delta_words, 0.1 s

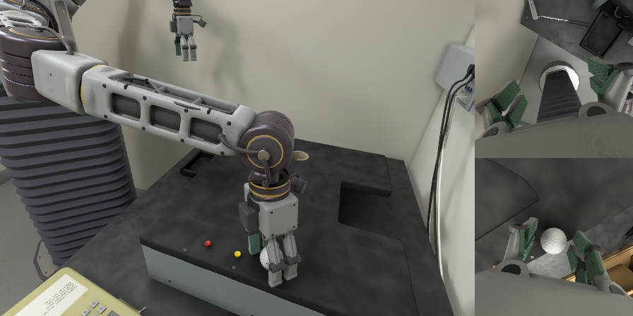R 73 396 303, 11 99 -9, 38 -12 -92, 66. L -201 195 1080, 0 100 0, 40 0 -92, 112. Camera 1328, 1 52 85, 100 -3 0

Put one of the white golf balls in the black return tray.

R right 1 down 1 tipaway 0 L right 0 tipaway 0
